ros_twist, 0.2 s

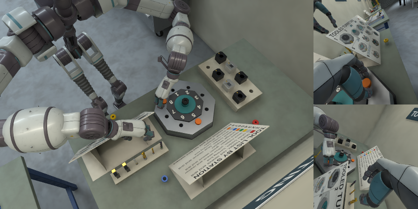R 716 -157 291, 1 0 -100, 64 77 1, 46, tips 21 25 153, 34 91 155, 9 91 155. L 590 118 83, 0 -1 -100, -26 96 -1, 40, tips 22 -28 154, 33 -88 155, 9 -88 154. Base. Camera 1031 -276 1164, -37 28 -89, 71 70 -7

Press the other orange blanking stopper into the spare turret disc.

right_twist: {linear: {x: 0.000, y: 0.000, z: 0.000}, angular: {x: 0.00, y: 0.00, z: 0.00}}
right_gripper: {position: 0.046}
right_thumb: {thumb_x: 0.000, thumb_y: 0.000, thumb_z: 0.000}
right_index: {index_x: 0.000, index_y: 0.000, index_z: 0.000}
right_middle: {middle_x: 0.000, middle_y: 0.000, middle_z: 0.000}
left_twist: {linear: {x: 0.000, y: 0.000, z: 0.000}, angular: {x: 0.00, y: 0.00, z: 0.00}}
left_gripper: {position: 0.034}
left_thumb: {thumb_x: 0.000, thumb_y: -0.028, thumb_z: 0.002}
left_index: {index_x: 0.000, index_y: 0.021, index_z: 0.000}
left_middle: {middle_x: 0.000, middle_y: 0.013, middle_z: 0.000}
cmd_vel: {linear: {x: 0.000, y: 0.000}, angular: {z: 0.00}}
